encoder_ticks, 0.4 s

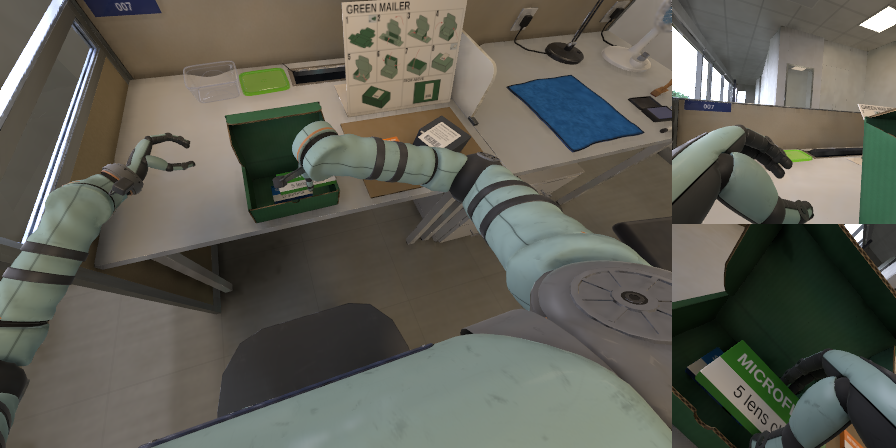R joints 62 38 -55 114 67 -114 111, 505 -70 106, 0 -1 -100, 100 1 0, 49, tips 13 8 104, 18 70 105, 4 70 105. L joints 31 46 -19 94 97 -26 19, 605 187 146, 25 -83 -50, -93 -6 -37, 36, tips 12 -15 104, 17 -64 105, 3 -63 105. Torso joints 202. Base. Head -16 53. Camera 152 -20 552, 42 -17 -89, -28 -96 5
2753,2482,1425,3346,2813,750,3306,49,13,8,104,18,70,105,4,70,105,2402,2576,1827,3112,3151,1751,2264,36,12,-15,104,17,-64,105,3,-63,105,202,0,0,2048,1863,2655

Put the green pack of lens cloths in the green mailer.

2765,2382,1384,3172,2696,874,3228,34,14,25,103,17,58,104,4,64,104,2402,2576,1828,3113,3151,1751,2264,36,13,-15,105,17,-64,105,3,-63,105,202,0,0,2048,1863,2655
